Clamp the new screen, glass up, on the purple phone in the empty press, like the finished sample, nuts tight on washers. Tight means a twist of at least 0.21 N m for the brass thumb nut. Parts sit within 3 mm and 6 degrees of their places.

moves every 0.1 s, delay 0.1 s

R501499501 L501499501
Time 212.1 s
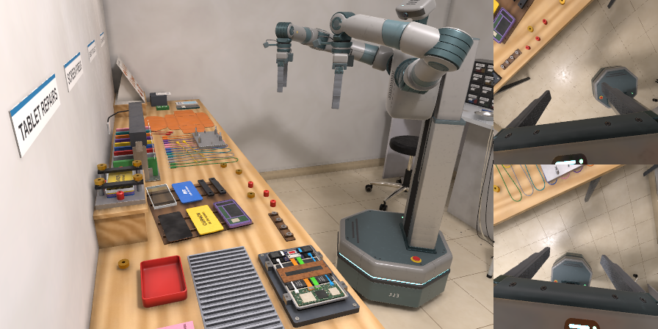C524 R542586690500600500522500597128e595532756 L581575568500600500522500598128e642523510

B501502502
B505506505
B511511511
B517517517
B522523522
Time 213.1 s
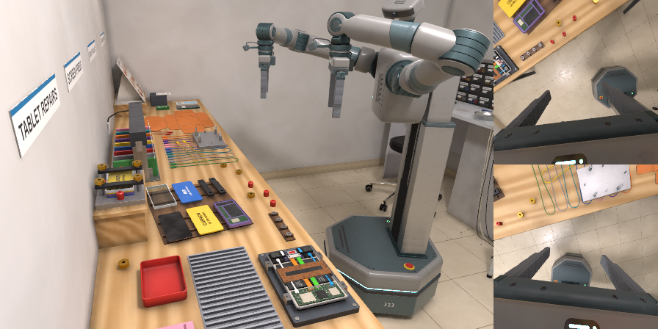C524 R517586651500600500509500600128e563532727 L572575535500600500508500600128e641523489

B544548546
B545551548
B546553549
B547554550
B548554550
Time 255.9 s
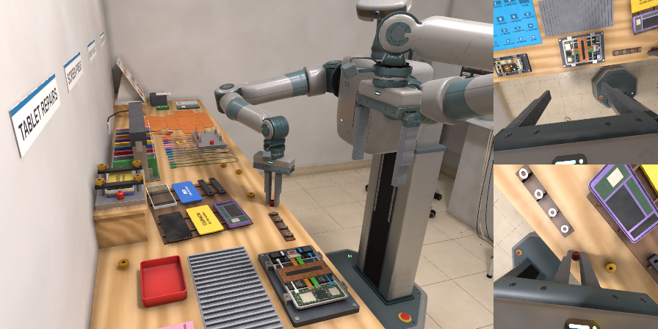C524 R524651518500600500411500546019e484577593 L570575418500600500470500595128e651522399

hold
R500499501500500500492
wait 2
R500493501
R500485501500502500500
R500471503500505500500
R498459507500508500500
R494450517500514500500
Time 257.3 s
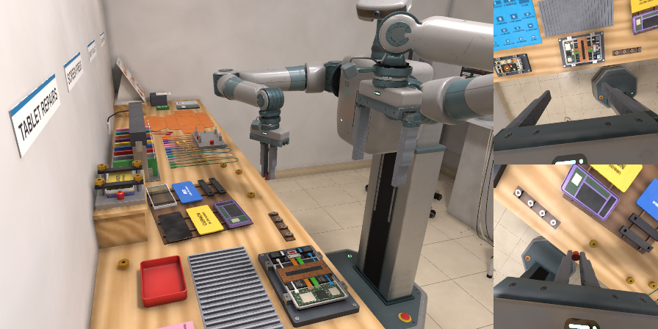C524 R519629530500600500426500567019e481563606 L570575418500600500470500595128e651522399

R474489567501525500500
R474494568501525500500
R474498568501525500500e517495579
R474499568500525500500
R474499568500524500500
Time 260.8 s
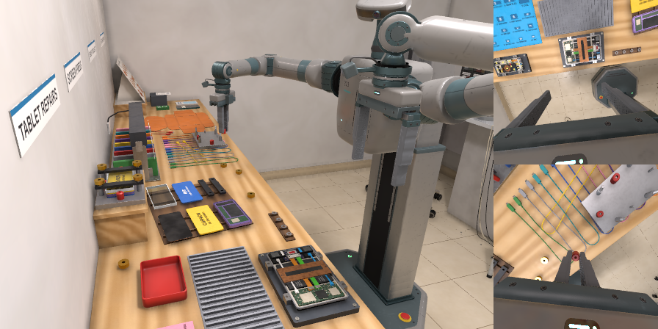C524 R474624636500600500554500584019e529559701 L570575418500600500470500595128e651523399

R476499563500523501500
R475499566501524501500
R474499567501525501500e512497507
R474499567501525501500e507497505
R474499568501525501500e503498503
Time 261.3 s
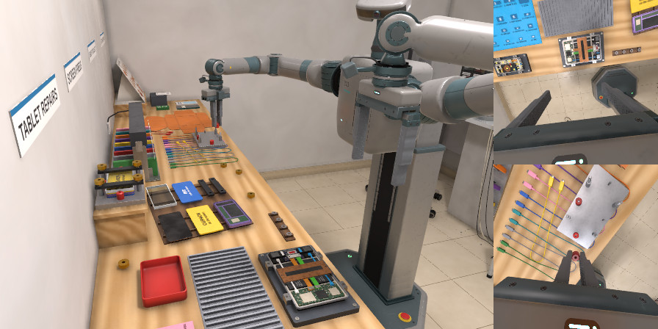C524 R464624660501600499577500564019e536559705 L570575419500600500470500595128e651523399

R474499568501525500500e498499500
R474499568501525500500e494500497
R473499567501525500500e489499494
R474502566501524501500
R476509561501523501500
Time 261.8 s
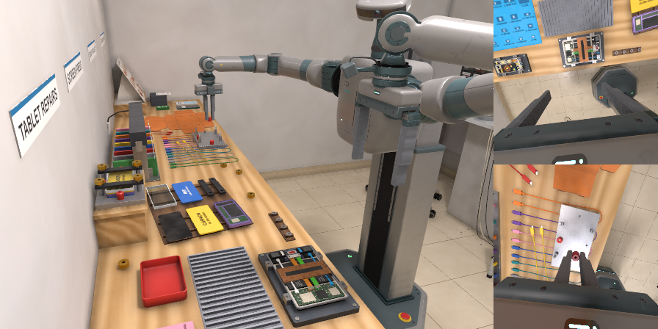C524 R453624686501600499594499535019e535558705 L570575419500600500470500595128e651523399

R479517554501521501500
R485527539502517501500
R491534524502513501500
R496535511501509500500
R499531504
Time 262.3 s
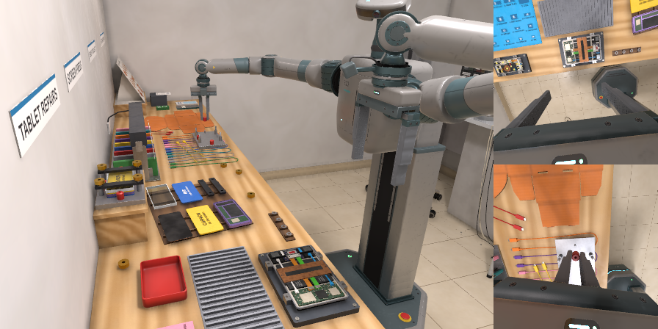C524 R445632705500600500600500508019e529560701 L570575419500600500470500595128e651523399

R500523501500503500500
R501516500
R501509500
R501505500
hold
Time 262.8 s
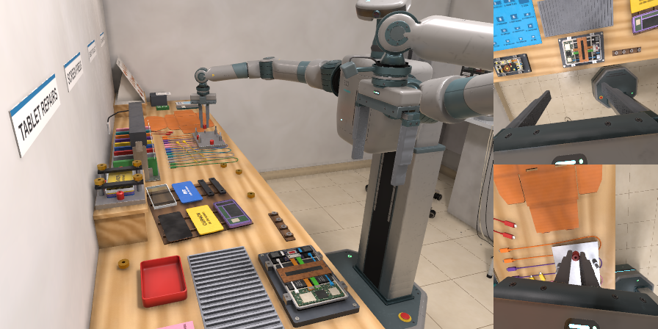C524 R444641707501600500600499503019e528563700 L570575419500600500470500595128e651523399

hold
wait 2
R501499499
R501502499
R501504499500501501500
R501505499
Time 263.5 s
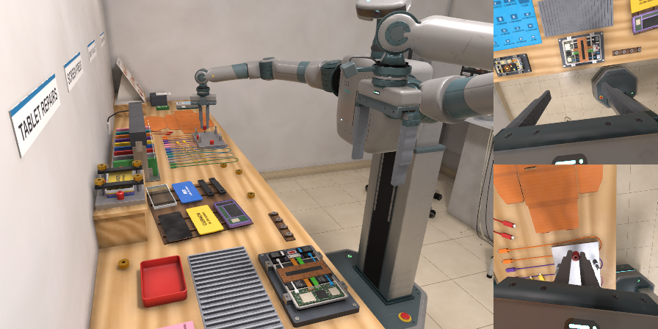C524 R444642707501600500600499503019e528563700 L570575419500600500470500595128e651523399

R501505500
R501505500
R500505500
R501506500
R501506500
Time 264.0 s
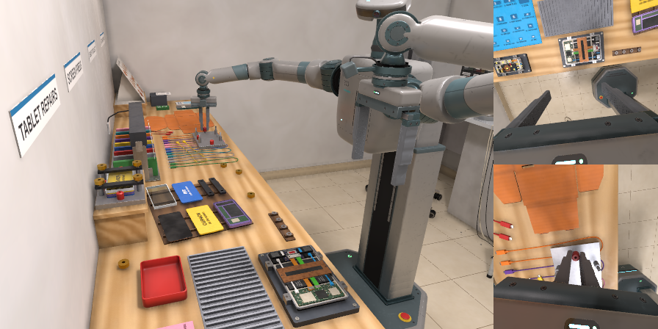C524 R444645707500600500600500502019e528564700 L570575419500600500470500595128e651523399

R501506500
R501504500
hold
hold
hold
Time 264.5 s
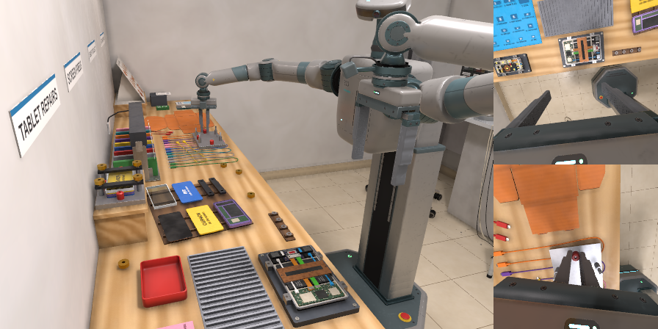C524 R444647707500600500600500502019e528565700 L570575419500600500470500595128e651523399

R501500500500500500515
hold
hold
hold
R501495499 L498499499500500501500
R501489499 L492498497499500502500
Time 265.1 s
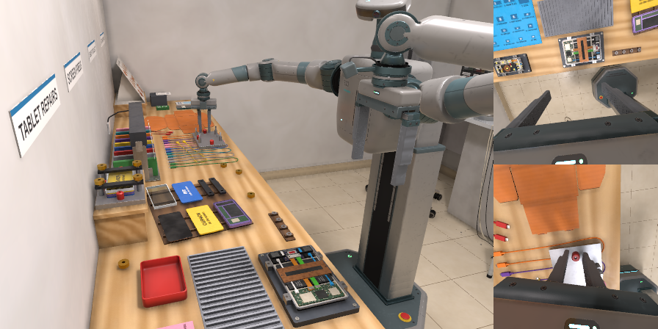C524 R444647707500600500600500502034e528565700 L570575419500600500470500595128e651523399

R501477500 L481497493499500505500
R501462500 L467496489498500508500
R501450500 L452494485497500512500
R500443499 L440492481495500515500
R501444500 L432491479495500517500
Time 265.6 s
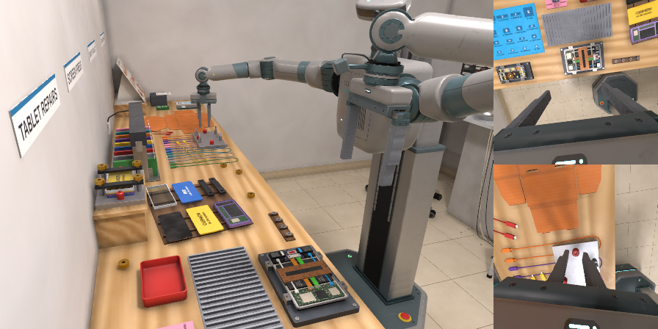C524 R444638707500600500600500502034e529562701 L561574416494600498470500595128e648518400

R501450500 L428490478494500519500
R502460500 L429490478494500519500
R502471500 L434490480495500518500
R501481500 L442490482496500516500
R501489500 L452492485496500513500
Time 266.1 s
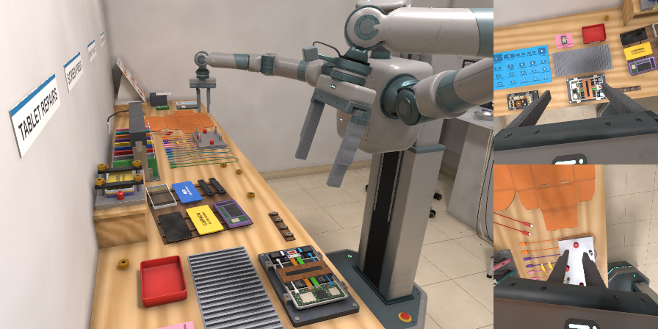C524 R444620706500600500600500502034e529558701 L534571407472595491470500595128e637511401

L463493488497500511500
L473495491
L484496494499500505500
hold
hold
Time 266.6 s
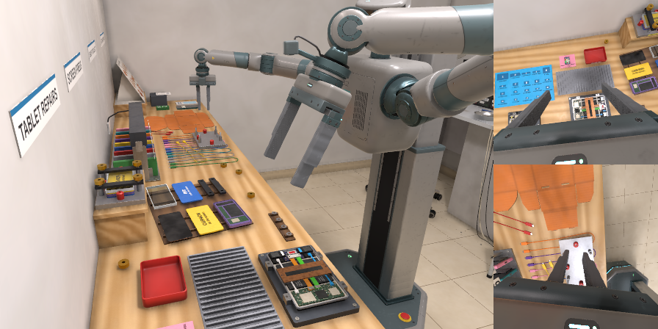C524 R444617707500600500600500502034e529557701 L519569403460591488470500595128e631508402

L500499500
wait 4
L502499499
hold
hold
R502496502502500500500 L503499498500498500500
R502493505505501500500 L504499495500496501500
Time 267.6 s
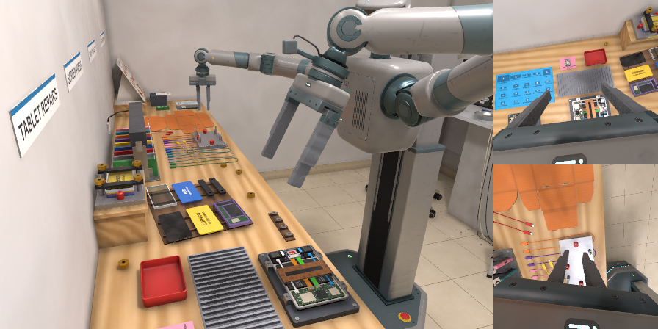C524 R444617707500600500600500502034e529557701 L518569402459590487470500595128e631508402

R503488510509502500500e500493500 L505498491499492501500e501501500
R504483515513503500500 L506498487499488501500e501497502
R506477520517505500500 L508498483499483501500
R506474523519506499500 L509498480499480502500
R506473524520506499500 L510497478499478502500
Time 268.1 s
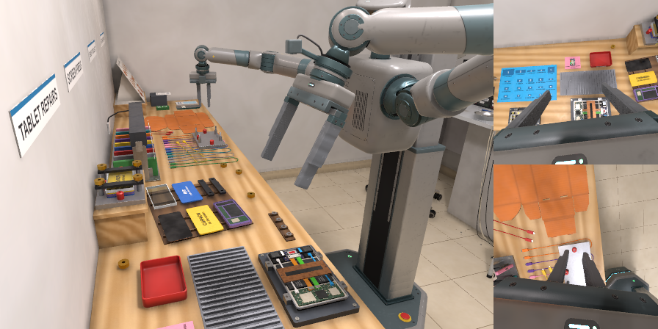C524 R445613711500599512600500499034e529555701 L519568399460590482459500591128e632508402

R506474522519505499500 L510497478499478502500
R505477519516504499500 L510497479499479502500
R504481515513504499500 L509497481499481502500
R504485511510503499500 L509497484499484501500
R503490508507502499500 L507498487499487501500
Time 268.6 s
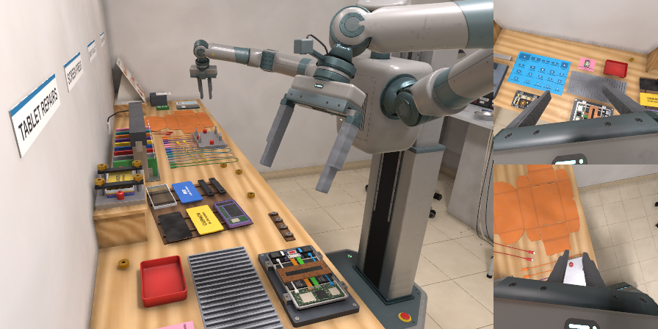C524 R446604719503594535600500493034e529554700 L523567391464588470435500576128e632504404

R503493505 L506498490499490500500
L505499493499493500500
L503499495
hold
hold
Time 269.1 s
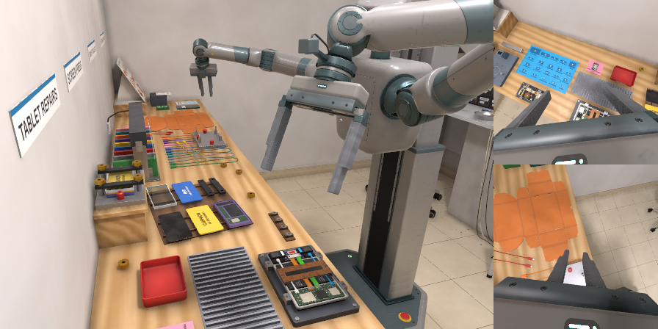C524 R447601721504591540600500491034e528553700 L525567387469588464425500566128e631502405

hold
hold
R505499495
R510499489500499501500
R519499478499498501500
R528499467498497500500
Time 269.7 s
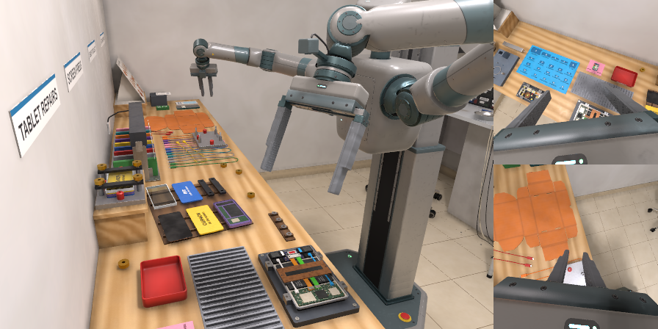C524 R448601720504591541600500491034e529553701 L525567386469588464425500566128e631502406

R537499456496496500500
R542500450496496500500
R544500448496496500500
R541500451496496500500
R536500458496496499500
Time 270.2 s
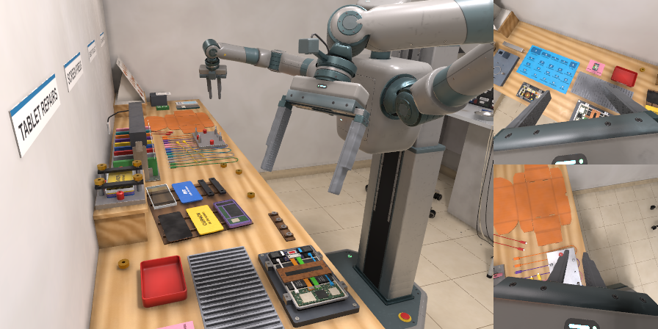C524 R459601707501592538600501496034e539555707 L525567387469588464425500566128e631502406

R530500466496497499500
R523500474497498499500
R516499482
hold
R505499495
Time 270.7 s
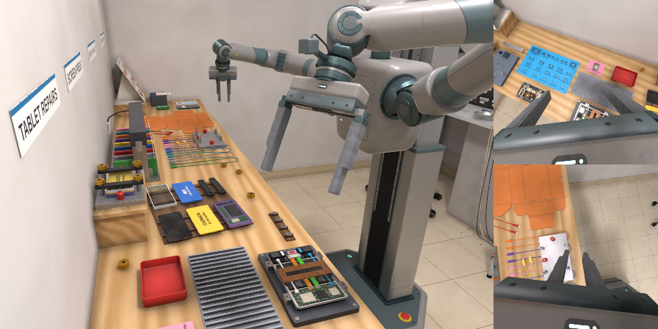C524 R471602692499594535600501500034e545556709 L525567386469588464425500566128e631502406

hold
hold
hold
hold
B500497501
B499491502
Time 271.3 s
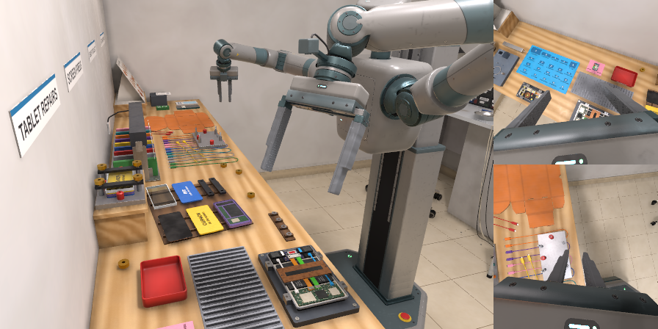C524 R473602690500594534600500500034e545556709 L525567386469588464425500566128e631502406

B499484504
B498478505
B498472507
B497466508
B497460510
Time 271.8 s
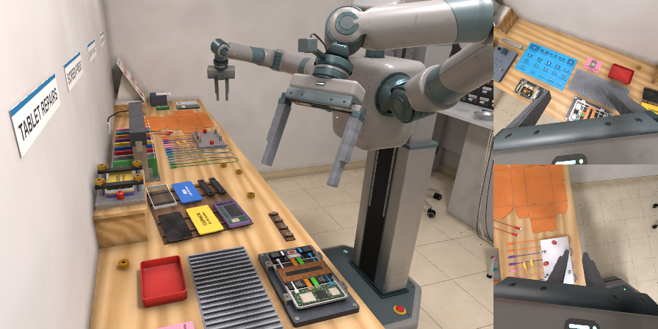C524 R468601698499594534600500502034e541556717 L526567395469588463423500564128e631502415

B496455511
B496450512
B496446513
B496442514
B496438515
